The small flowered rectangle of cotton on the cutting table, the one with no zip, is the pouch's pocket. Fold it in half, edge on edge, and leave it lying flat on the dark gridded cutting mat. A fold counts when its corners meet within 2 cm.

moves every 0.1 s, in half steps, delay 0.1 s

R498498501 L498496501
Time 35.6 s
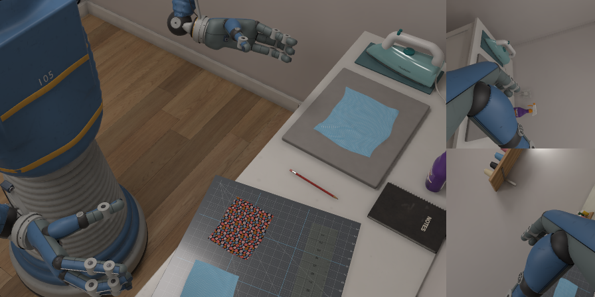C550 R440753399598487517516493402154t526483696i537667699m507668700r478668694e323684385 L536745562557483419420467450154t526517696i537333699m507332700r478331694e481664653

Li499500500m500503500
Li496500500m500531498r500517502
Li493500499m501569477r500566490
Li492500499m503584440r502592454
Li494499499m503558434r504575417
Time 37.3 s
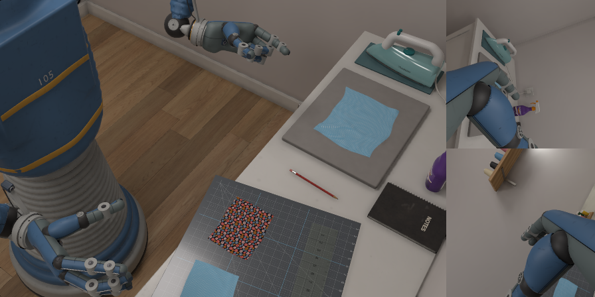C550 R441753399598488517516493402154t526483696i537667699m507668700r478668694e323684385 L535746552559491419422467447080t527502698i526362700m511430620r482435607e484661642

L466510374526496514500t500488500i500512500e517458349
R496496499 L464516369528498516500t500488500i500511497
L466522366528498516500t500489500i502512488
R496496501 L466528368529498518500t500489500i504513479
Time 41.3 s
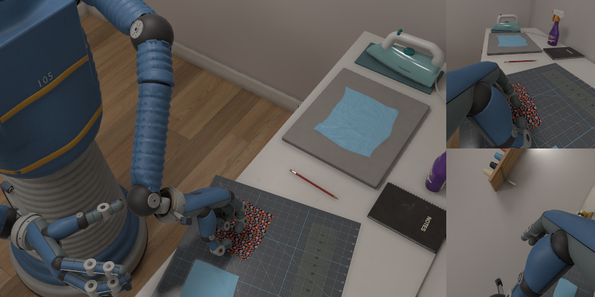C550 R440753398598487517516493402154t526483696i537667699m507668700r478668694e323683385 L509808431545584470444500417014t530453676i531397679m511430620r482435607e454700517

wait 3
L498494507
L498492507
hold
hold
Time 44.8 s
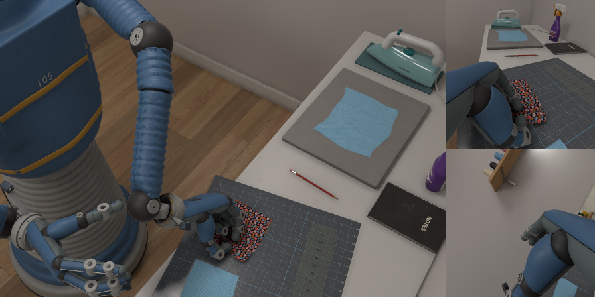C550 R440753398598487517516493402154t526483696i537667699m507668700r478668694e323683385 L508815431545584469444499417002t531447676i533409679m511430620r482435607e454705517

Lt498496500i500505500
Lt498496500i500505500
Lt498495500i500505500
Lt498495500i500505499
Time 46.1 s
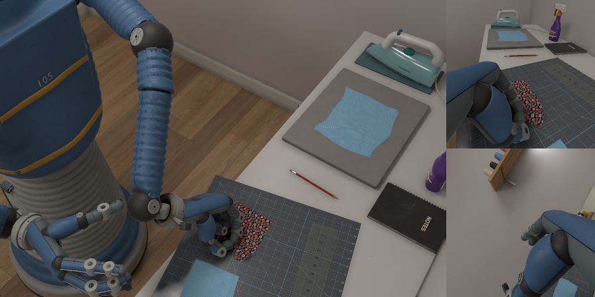C550 R440753398598487517517493402154t526483696i537667699m507668700r478668694e323683385 L508815431545584469444500417000t531440675i534418678m511431615r482435602e454705517

Lm500500495r500500495
L497504505m500500495r500499496
Lm500500495r500499496
Lm500500495r500499496
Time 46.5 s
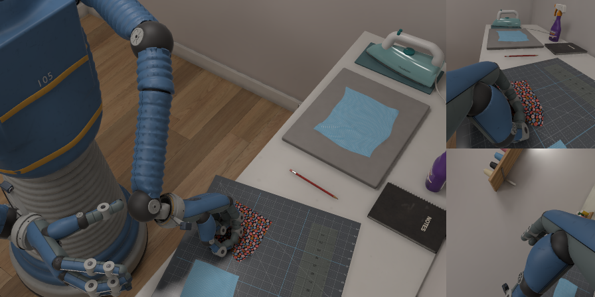C550 R440753398598487517516493402154t526483696i537667699m507668700r478668694e323683385 L508815432545584469444500417000t531439675i534418678m511431607r482434595e454705517

Lm500500495r500499496
Lm500499497r500498497
Lm500498498
Lm500498498r499498499
hold
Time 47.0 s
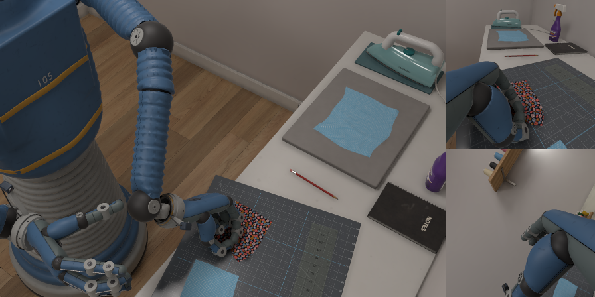C550 R440753398598487517516493402154t526483696i537667699m507668700r478668694e323683385 L508815432545584469444500417000t531439675i534418678m511429601r481431590e454705517

Lm500499499
hold
L499496504
L500494506
L501488510
L506474517500502500500
L512458523t501486495
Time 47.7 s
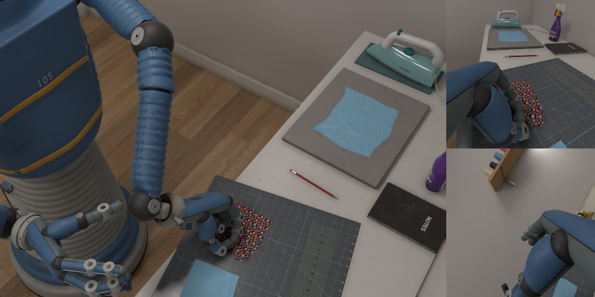C550 R440753398598487517516493402154t526483696i537667699m507668700r478668694e323683385 L509815432545584469444500417000t530439675i534418678m511428601r481431590e455704517

L517444532500504500500
L523442539t501485494i503515491
L529454549
L533474554501502502500
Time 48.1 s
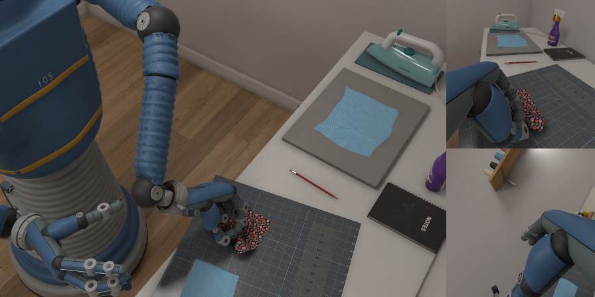C550 R440753399598487517517493402154t526483696i537667699m507668700r478668694e323683385 L511808436544584468442500419000t530438675i534418679m511428601r481431590e458697521

L536500557
L536520557500504500500
L533534554
L527536550502502499500
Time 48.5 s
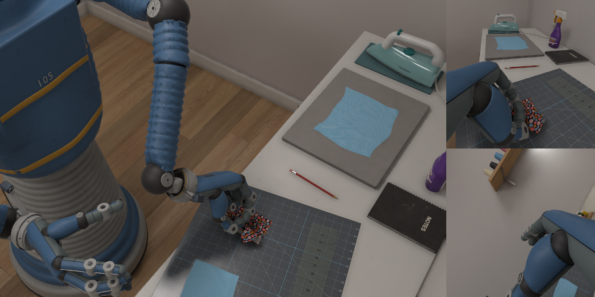C550 R440753398598487517517493402154t526483696i537667699m507668700r478668694e323683385 L517808445544584467440499420000t530438675i535418679m511428601r481431590e465691527

L523530543
L519520538503502501500
L516510528
L511502521
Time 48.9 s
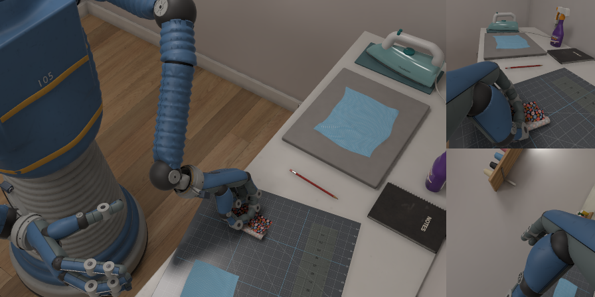C550 R440753398598487517516493402154t526483696i537667699m507668700r478668694e323683385 L521813451543584467439500421000t530438675i535418679m511428601r481431590e469692532

L506500513500500500500
hold
Lt501488495i502513492r500500499
Lt500492497i501509494m500499499r500499499
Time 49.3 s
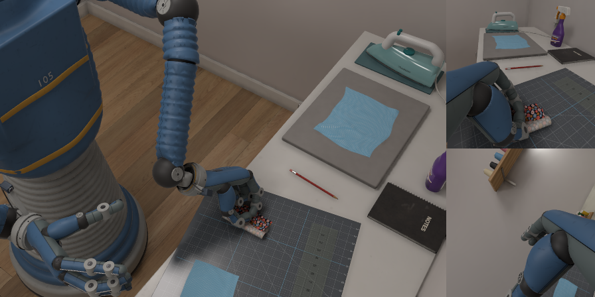C550 R440753398598487517516493402154t526483696i537667699m507668700r478668694e323683385 L522813453543584467439500421000t530438675i535418679m511428601r481431590e470692532

Lt500494498i500508496
hold
Lm500501501
Li502508495
hold
Lr500501501
Lt501494498i501507496m500500501
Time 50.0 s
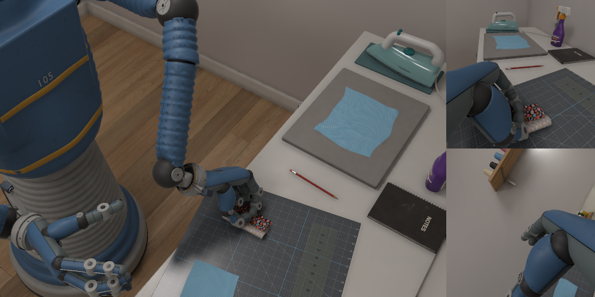C550 R440753398598487517516493402154t526483696i537667699m507668700r478668694e323683385 L522814453543584467439500421000t529439676i534418679m511428601r481431589e470692532

Lt501501499i500497498m500501506r501503506
Lt501511500i498484499m499502514r500501510
Lt500515502i497481500m499499512r501503513
Lt500513502m500500505r500502511
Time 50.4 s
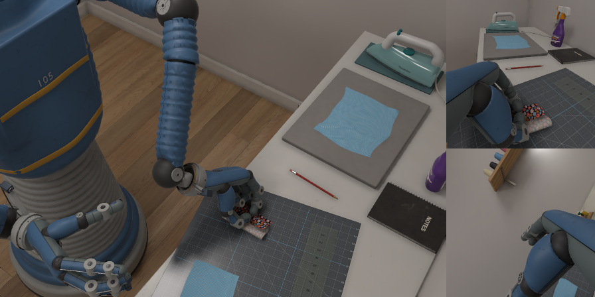C550 R440753398598487517516493402154t526483696i537667699m507668700r478668694e323683385 L522814453543584467439500421006t530448676i533404678m511430614r481434600e470692532

Lt500506500i499492500m500500504
Lm500500503
Lm500500504
Lm500500503
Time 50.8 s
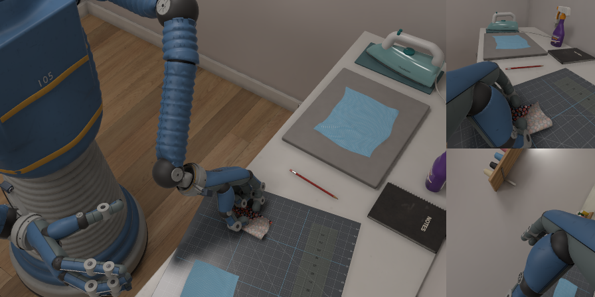C550 R440753398598487517516493402154t526483696i537667699m507668700r478668694e323683385 L522814453543584467439500421016t530454676i532395678m511430619r481435607e470692532

Lm500501502
L499496504
L503496508
L506496511
L510496516
L511496520
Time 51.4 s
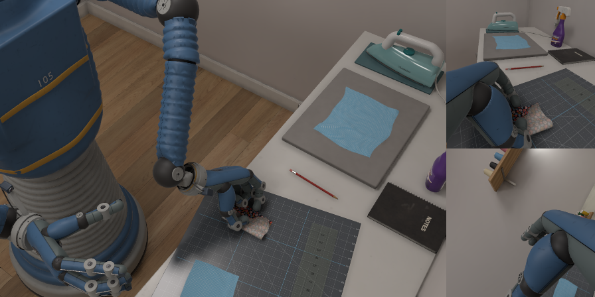C550 R440753398598487517516493402154t526483696i537667699m507668700r478668694e323683385 L523813454543584467439500421016t530454676i532395678m511430620r481435607e470692533

L515496525
L518496528
L522494533
L524494534
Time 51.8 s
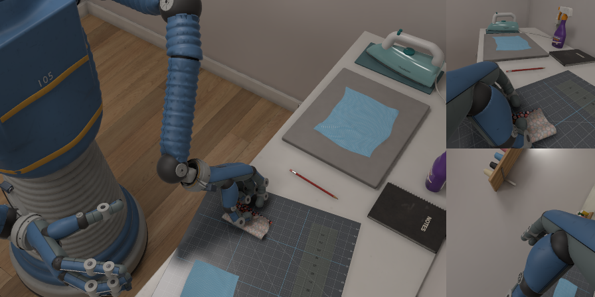C550 R440753398598487517516493402154t526483696i537667699m507668700r478668694e323683385 L525813457543584467439500421016t530454676i532395678m511430620r481435607e473690536

L525494538
L525494538
L522492535
L515484533499500498500
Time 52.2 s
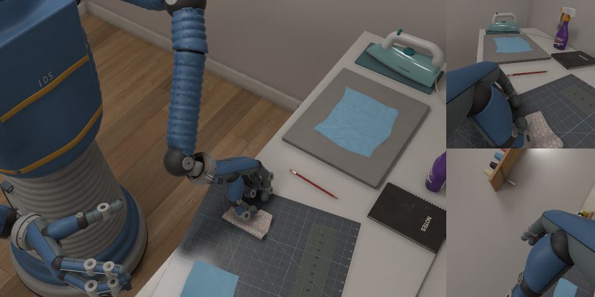C550 R440753398598487517517493402154t526483696i537667699m507668700r478668694e323683385 L529813462543584467439500421016t530454676i532395678m511430620r481435607e475688540

L512464536497500497500
L504442543496500495500
L494416551496498495500
L481398557496498493500
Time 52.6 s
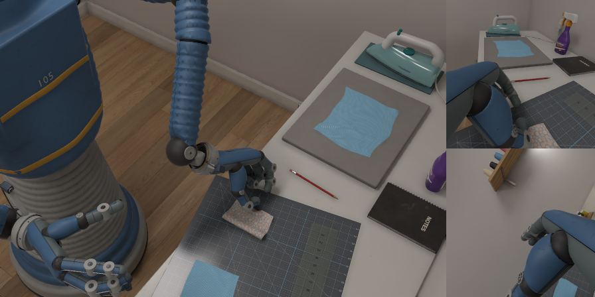C550 R440753398598487517517493402154t526483696i537667699m507668700r478668694e323684385 L531806468545582465439500421016t530454676i532395678m511430620r481435607e477681545

L468390561496498493500
L457390565496498493500
L447398568496498493500
L438406574496498493500
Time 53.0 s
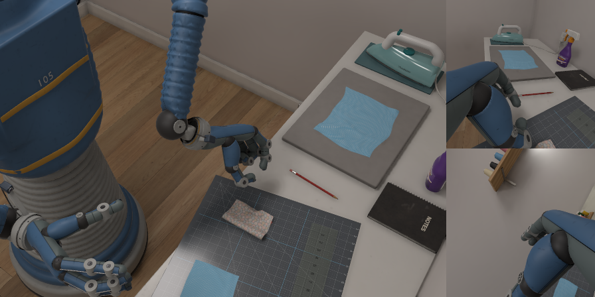C550 R440753398598487517517493402154t526483696i537667699m507668700r478668694e323684385 L525789478548579462439499421016t530454676i532395678m511430620r481435607e476665555

L429416579496498493500
L427426579496498493500
L432442574
L441456562499498496500
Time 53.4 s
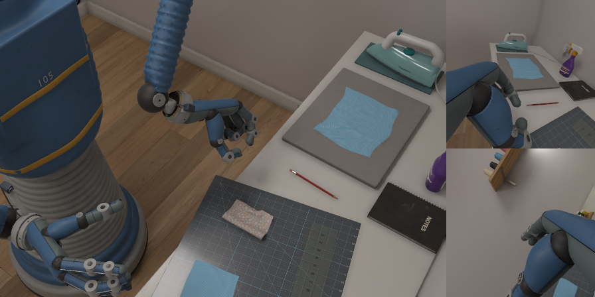C550 R440753399598487517517493402154t526483696i537667699m507668700r478668694e323684385 L514776489551575459439499421016t530454676i532395678m511430620r481435607e473653563

L456472546499498496500
L470484531
hold
hold
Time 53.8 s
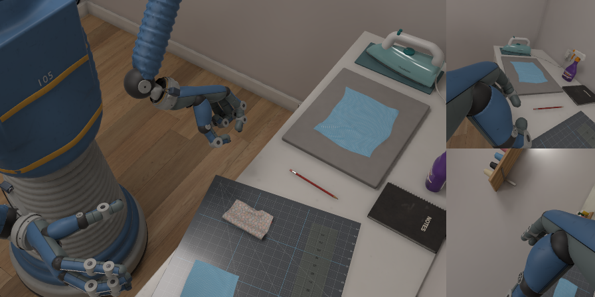C550 R440753398598487517517493402154t526483696i537667699m507668700r478668694e323684385 L509773495553574459439500421016t530454676i532395678m511430620r481435607e472649565

hold
hold
hold
hold
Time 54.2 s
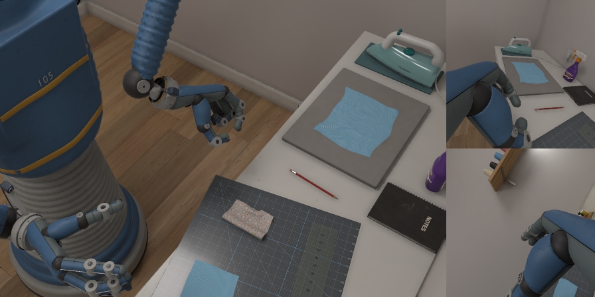C550 R440753398598487517516493402154t526483696i537667699m507668700r478668694e323684385 L508773495553574459439500421016t530454676i532395678m511430620r481435607e472649565

hold
L499498503
hold
hold
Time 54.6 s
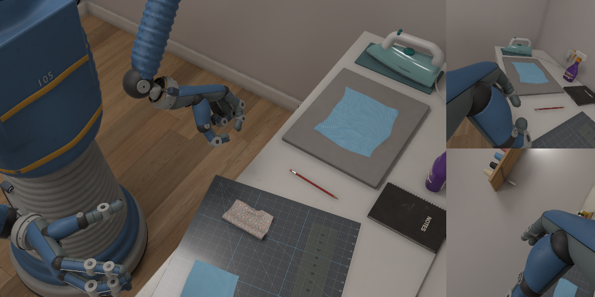C550 R440753398598487517516493402154t526483696i537667699m507668700r478668694e323684385 L508773495553574459439500421016t530454676i532395678m511430620r481435607e472649565

hold
hold
hold
hold
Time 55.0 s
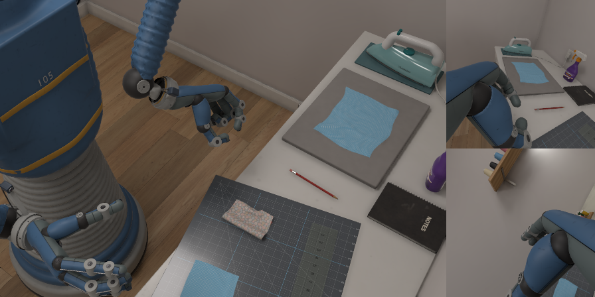C550 R440753398598487517516493402154t526483696i537667699m507668700r478668694e323684385 L508773495553574459439500421016t530454676i532395678m511430620r481435607e472649565

done
